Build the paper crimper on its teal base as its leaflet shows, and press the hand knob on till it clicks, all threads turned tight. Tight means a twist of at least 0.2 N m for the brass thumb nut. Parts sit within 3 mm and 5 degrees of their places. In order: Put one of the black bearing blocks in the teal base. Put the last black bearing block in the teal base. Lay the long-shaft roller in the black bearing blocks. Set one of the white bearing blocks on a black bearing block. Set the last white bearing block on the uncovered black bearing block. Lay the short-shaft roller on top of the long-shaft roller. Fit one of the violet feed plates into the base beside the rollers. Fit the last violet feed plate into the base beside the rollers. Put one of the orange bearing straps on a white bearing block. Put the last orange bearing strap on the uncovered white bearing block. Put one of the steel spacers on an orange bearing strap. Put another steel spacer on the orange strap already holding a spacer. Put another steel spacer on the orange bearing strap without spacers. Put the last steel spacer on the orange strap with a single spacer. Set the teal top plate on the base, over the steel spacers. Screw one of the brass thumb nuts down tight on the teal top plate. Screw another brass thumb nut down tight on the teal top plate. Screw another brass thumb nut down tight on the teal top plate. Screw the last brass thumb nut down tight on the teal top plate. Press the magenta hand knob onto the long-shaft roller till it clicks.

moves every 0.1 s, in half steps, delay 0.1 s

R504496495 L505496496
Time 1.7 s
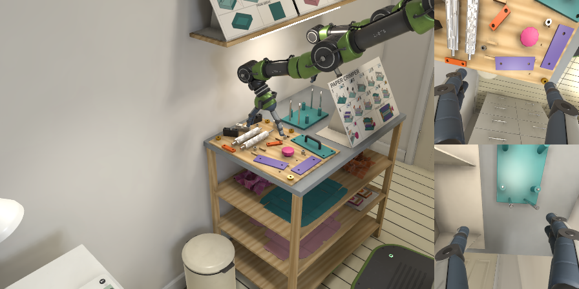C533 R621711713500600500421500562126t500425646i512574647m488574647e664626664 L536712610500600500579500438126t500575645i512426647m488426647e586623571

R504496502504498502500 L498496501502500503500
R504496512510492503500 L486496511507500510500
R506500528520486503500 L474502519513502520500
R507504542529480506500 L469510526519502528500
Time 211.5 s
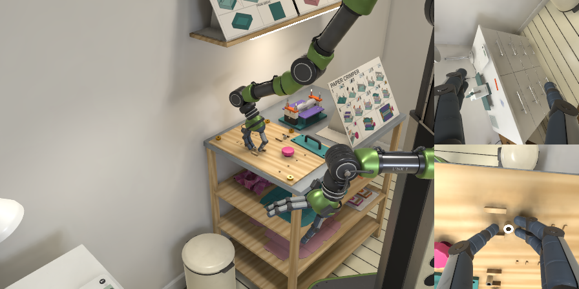C533 R528746630500600500421500561025t500478646i512521646m488521647e574646597 L537704460424565499565576501126t500575645i512426647m488426647e655651461

hold
Rt500509500i500492500m500494500
Rt500510500i500490500
Rt500505500i500494500m500494500
Rt500504500i500495500m500494500
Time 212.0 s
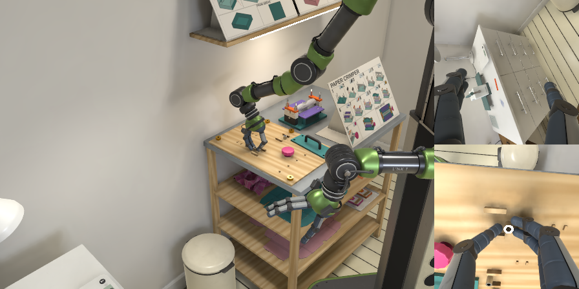C533 R528747630500600500421500561015t500484646i512516647m488517647e574646597 L537704460424565499565576501126t500575645i512426647m488426647e655651461

Rt500502499i500499500m500498499
Rt500506498i500497499m500496498
Rt500507497i500496498m500496498
hold
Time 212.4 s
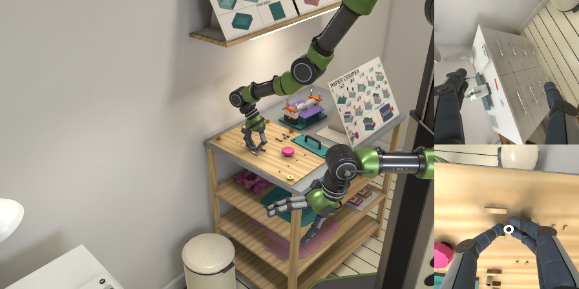C533 R528747630500600500421500561007t500488645i512512646m488513646e574646597 L537704460424565499565576501126t500575645i512426647m488426647e655651461

hold
Rt500504499i500497499
Rt500503499i500498499m500497499
hold
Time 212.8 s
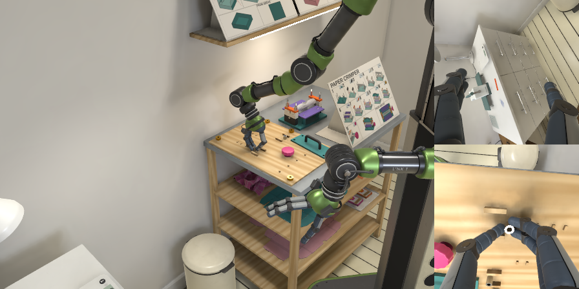C533 R528747630500600500421500561006t500489645i512511646m488513646e574646597 L537704460424565499565576501126t500575645i512426647m488426647e655651461

hold
R502496501
R500482506
R500466516503498503500
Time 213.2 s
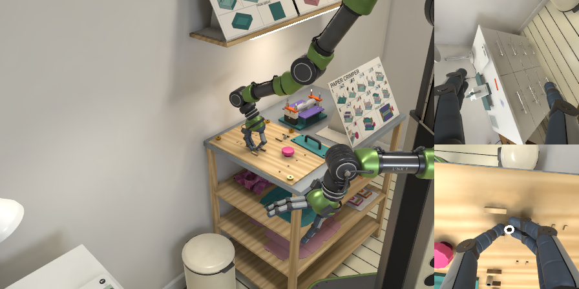C533 R528746630500600500421500561006t500489645i512512646m488513646e574646597 L537704460424565499565576501126t500575645i512426647m488426647e655651461

R495458543508496507500
R490458576515494510500
R490464607519492511500
R492470625522490511500
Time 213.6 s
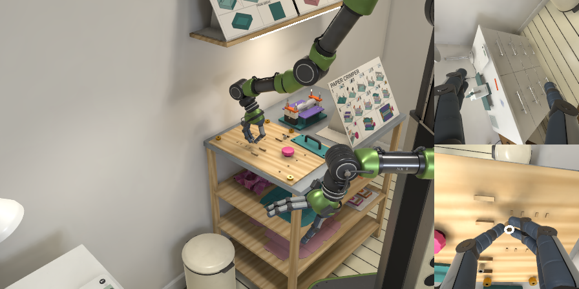C533 R527740638496600505420494559006t500489645i512512646m488513646e576647597 L537704460424564499564576501126t500575645i512426647m488426647e655651461

R500474635522490511500
R510476635523488510500
R526474633522486508500t500504498i500497499
R539470629519484506500t500505498m500496499
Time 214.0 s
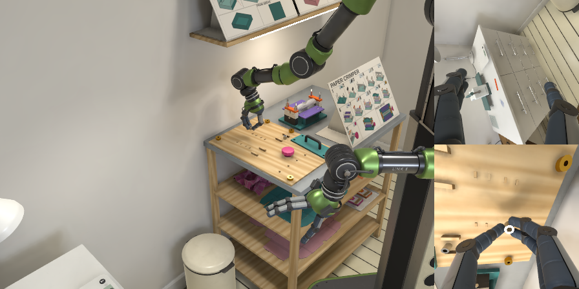C533 R526737658490598515417483554006t500489645i512512646m488513646e574643605 L537704460424565499565576501126t500575645i512426647m488426647e655651461

R561466619514484502500i500496499
R578460609510482498500
R595458592505480494500t500503499i500497499
R607454581502480491500m500497499
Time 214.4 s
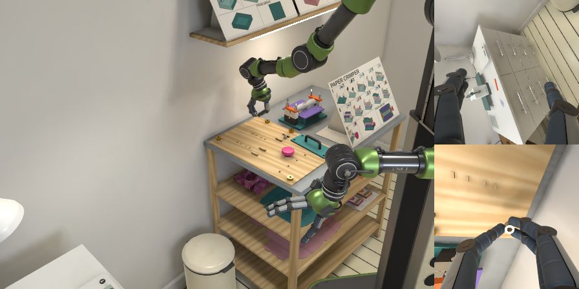C533 R536731681486596523412477542005t500490644i512511646m488513646e577641612 L537704460424564499564576501126t500575645i512426647m488426647e655651461

R617454566498480490500m500496499
R623454556495480488500t500504498
R627454549492480488500t500505498m500496498
R629456543492480488500i500496499
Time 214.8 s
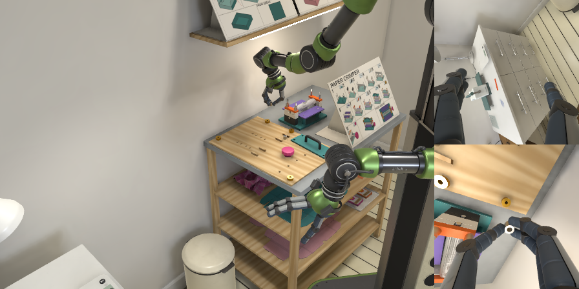C533 R555723693489597519407483532006t500490644i512511646m488513647e585642615 L537704460424565499565576501126t500575645i512426647m488426647e655651461

R633458538491480489500
R634460534489482488500
R634462534488482490500t500504499i500497499m500496499
R636466532489482491500t500503499m500497499
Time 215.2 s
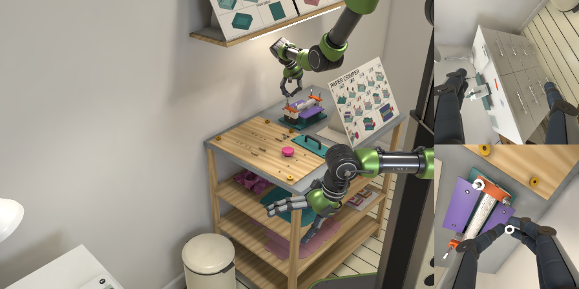C533 R577717700493599512403490522005t500490644i512511646m488513646e593643617 L537704460424565499564576501126t500575645i512426647m488426647e655651461

R636470535490480494500i500498499
R637476534488480495500
R632484534490482497500t500503499
R620496529491484498500
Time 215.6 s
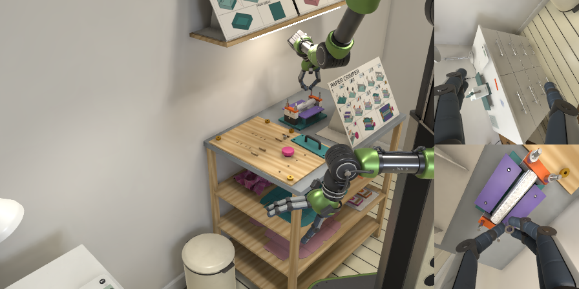C533 R597713705495600506401494512006t500489645i512512646m488513646e600643620 L537704460424564499564576501126t500575645i512426647m488426647e655651461

R592510521493488499500i500497499
R562518514
R532516506
hold
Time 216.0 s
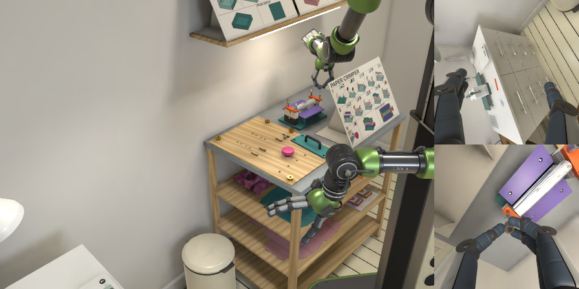C533 R615714709495600500400495505006t500489645i512512646m488513646e606640625 L538704460424564499564576501126t500575645i512426647m488426647e655651461

hold
hold
hold
R498500493500502500500
R496500489500504500500
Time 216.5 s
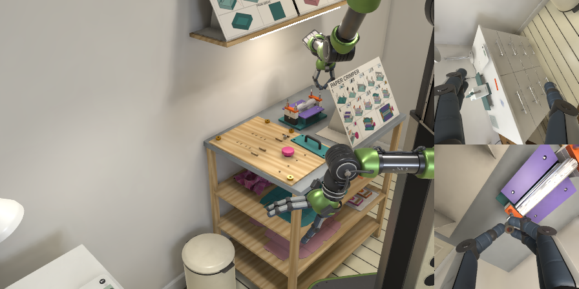C533 R615715710496600500400496504006t500489645i512512646m488513646e607639626 L538704460424564499564576501126t500575645i512426647m488426647e655651461

R493502486500506500500
R493500486500508500500
R493500486501508498500
R493500486501508498500
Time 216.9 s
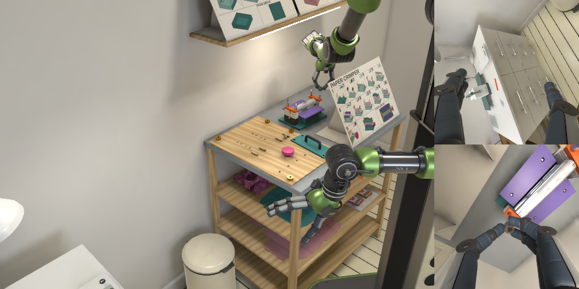C533 R614715708496600500400496507006t500489645i512512646m488513646e606640625 L538704460424564499564576501126t500575645i512426647m488426647e655651461

R493502486500506500500
R497506492500504500500
R498510496
R500512497
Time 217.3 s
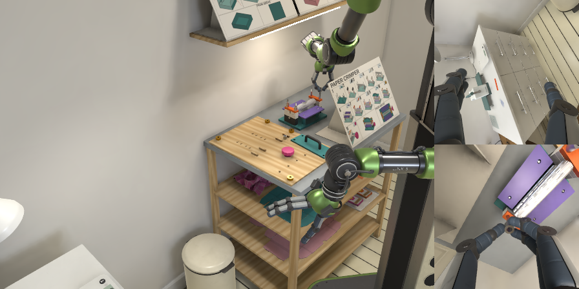C533 R613716706496600501401496511006t500489645i512512646m488513646e606641624 L538704460424564499564576501126t500575645i512426647m488426647e655651461

R500510497
hold
hold
hold
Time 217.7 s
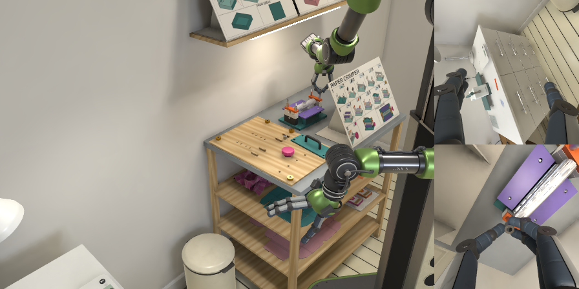C533 R613718706496600501401496511006t500489645i512511646m488513646e606641624 L538704460424564499564576501126t500575645i512426647m488426647e655651461

hold
hold
R501514498
R501528498500502500500t500504499
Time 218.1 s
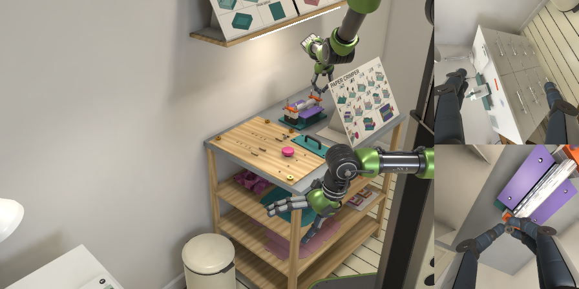C533 R613718706496600501401496511006t500489645i512511646m488513646e606641624 L538704460424564499564576501126t500575645i512426647m488426647e655651461

R501536498
R501536498t500505498i500497499
R501530498m500496499
R500522497i500497499m500495499
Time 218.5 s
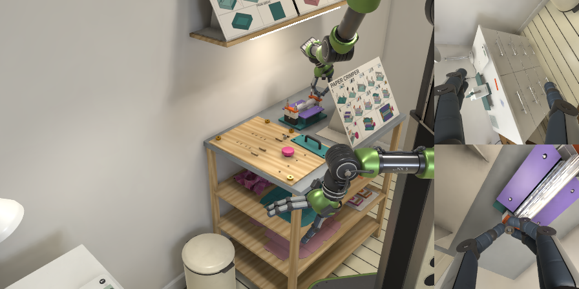C533 R613723706496600501401496512005t500490645i512511646m488513646e606639627 L538704460424564499564576501126t500575645i512426647m488426647e655651461

hold
hold
hold
R501500498499500502500
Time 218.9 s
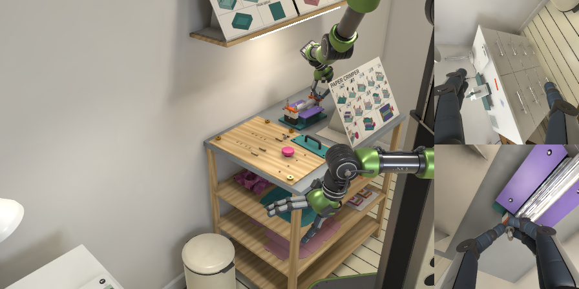C533 R613726706496600501401496512005t500490645i512510646m488513647e605638628 L538704460424564499564576501126t500575645i512426647m488426647e655651461

hold
hold
hold
hold
Rt500502499i500499499m500497499
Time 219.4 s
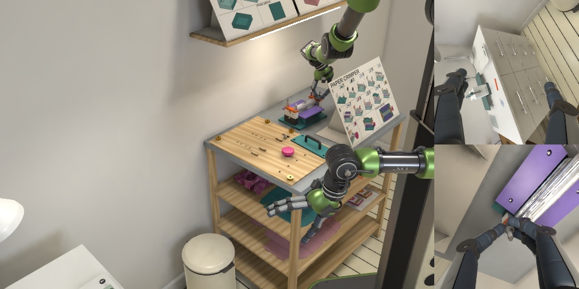C533 R613726706496600500401496512005t500490645i512510646m488513647e606637629 L538704460424564499564576501126t500575645i512426647m488426647e655651461

Rt500499500i500499500m500499500
Rt500498500i500502500m500502500
R500494497t500498500i500503500m500503500
R501476496t500497500i500505500m500505500
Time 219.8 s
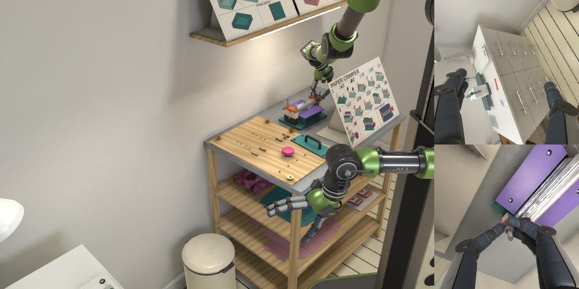C533 R613726706496600500401496512007t500488645i512511646m488514647e606637629 L538704460424564499564576501126t500575645i512426647m488426647e655651461

R500454494500498500500t500494500i500506500m500506500
R494438489501490498500m500503500
R484434481501478498500t500495501i500503501m500501500
R474450469501466498500i500502501
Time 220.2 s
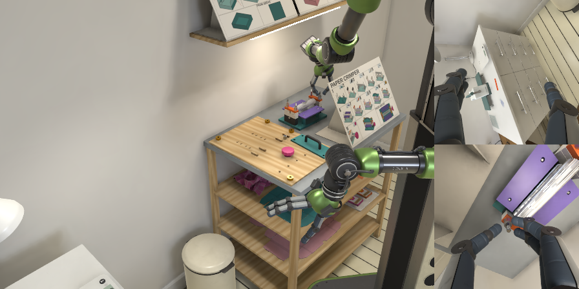C533 R613721706496600500401496511017t500483645i512517646m488519647e606640625 L538704460424564499564576501126t500575645i512426647m488426647e655651461

R464470459503458497500
R458488454503454497500t500499500
R455496451503452497500
R456502449501452498500
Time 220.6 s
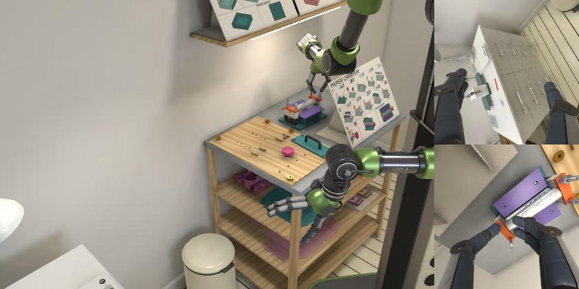C533 R607714699498600501401498486021t500481646i512518647m488519647e604647613 L538704460424564499564576501126t500575645i512426647m488426647e655651461

R458504448501452498500
R458508448501452498500
R458508448501452498500
R458508448501452498500
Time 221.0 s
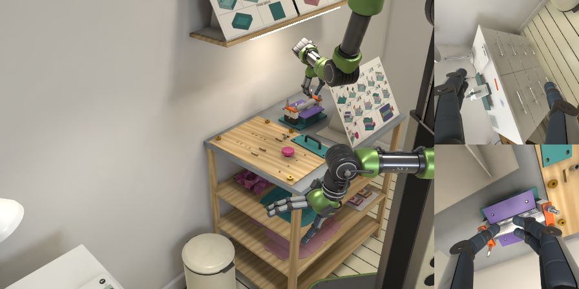C533 R599715691499600501409499459021t500480645i512518647m488519647e604652601 L538704460424564499564576501126t500575645i512426647m488426647e655651461

R459508446500452500500
R460510445500450500500
R462510446500452500500
R461510448500452500500
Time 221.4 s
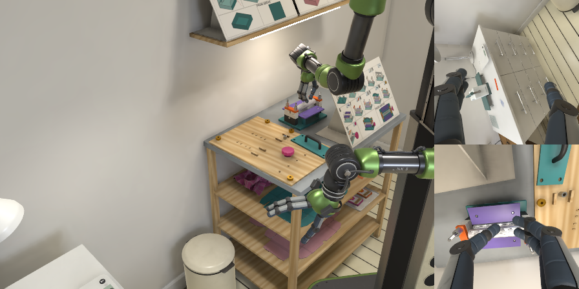C533 R593717684499600501422500438021t500480645i512518647m488519647e605655590 L538704460424564499564576501126t500575645i512426647m488426647e655651461

R462510449500452500500
R462512449499452502500
R462512452499452502500
R462514452499452502500
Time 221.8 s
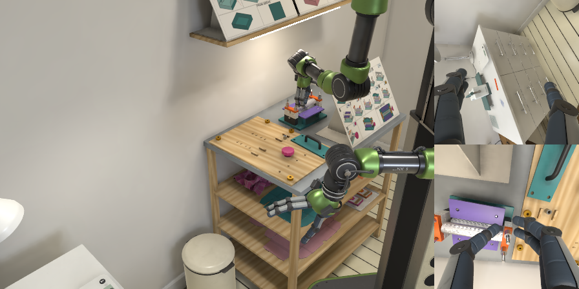C533 R586719675499600500442500418021t500480645i512518647m488519647e607657580 L538704460424564499564576501126t500575645i512426647m488426647e655651461

R464516453500452500500
R463516455500452500500
R463516457500452500500
R461516459500452500500
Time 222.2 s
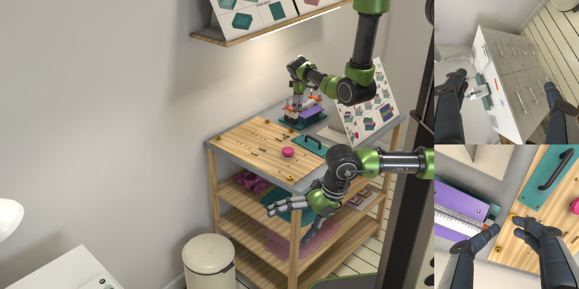C533 R579722666500600500471499404021t500480645i512518647m488519647e610657573 L538704460424564499564576501126t500575645i512426647m488426647e655651461

R461518459502452501500
R463520460502452501500
R462522462502452501500
R462526465500452500500
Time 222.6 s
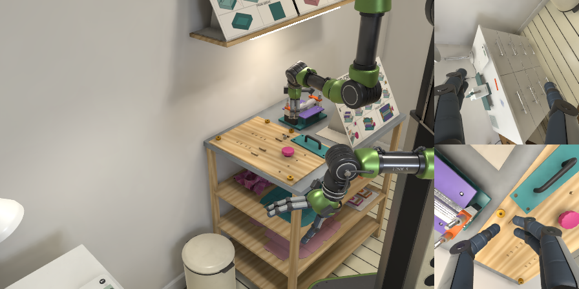C533 R572725660500600500498500400021t500480645i512518647m488519647e612657568 L538704460424564499564576501126t500575645i512426647m488426647e655651461

R462528465500452500500
R463534466500454500500
R468538470502458501500
R474540478502468501500
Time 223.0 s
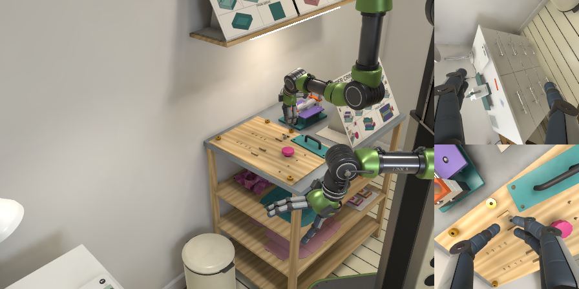C533 R566730654501600500526500403021t500480645i512518647m488519647e614657565 L538704460424564499564576501126t500575645i512426647m488426647e655651461

R483538483502478501500
R489526491
R495514496499494502500
hold
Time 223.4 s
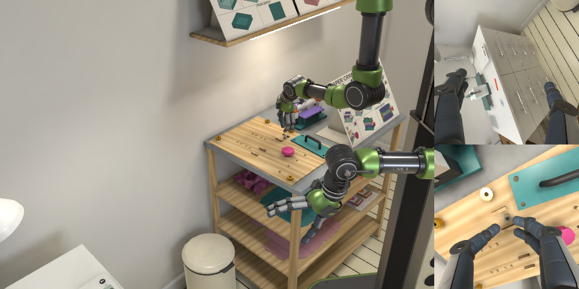C533 R563736652501600501537501407021t500480645i512518647m488519647e615657565 L538704460424564499564576501126t500575645i512426647m488426647e655651461

hold
hold
hold
R503512500
R504528501
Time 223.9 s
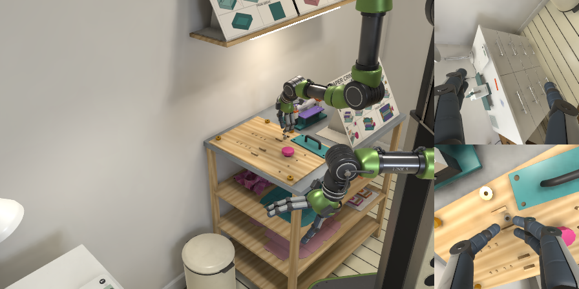C533 R563736652500600500538500408021t500480645i512518647m488519647e614657565 L538704460424564499564576501126t500575645i512426647m488426647e655651461

R503540503
R502544501
R500540500
R501534498
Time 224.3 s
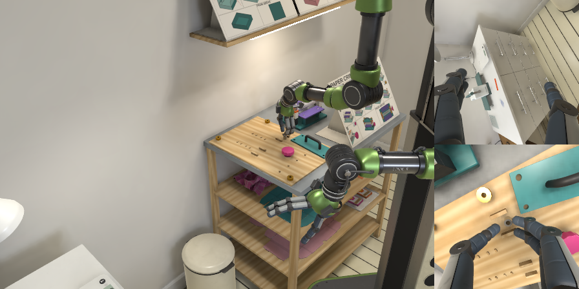C533 R563742652500600500538500408021t500480645i512518647m488519647e613657567 L538704460424564499564576501126t500575645i512426647m488426647e655651461

R501522498
hold
hold
hold
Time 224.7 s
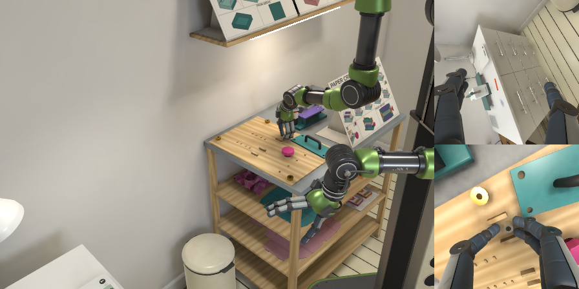C533 R563746652500600500538500408021t500480645i512518647m488519647e612657568 L538704460424564499564576501126t500575645i512426647m488426647e655651461

Rt500504500i500495500m500496500
Rt500505500m500495500
Rt500505500i500494500m500495500
Rt500505500i500495500m500495500
Rt500501500i500498500m500499500
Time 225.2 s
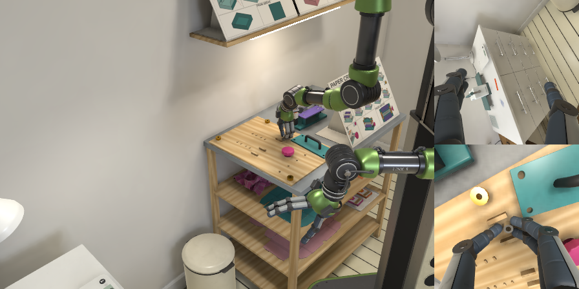C533 R563747652500600500538500408013t500485645i512514647m488515647e612657568 L538704460424564499564576501126t500575645i512426647m488426647e655651461

Rt500505498i500496498m500496498
Rt500506497i500495498m500495498
Rt500505498i500496499m500496499
Ri500497499
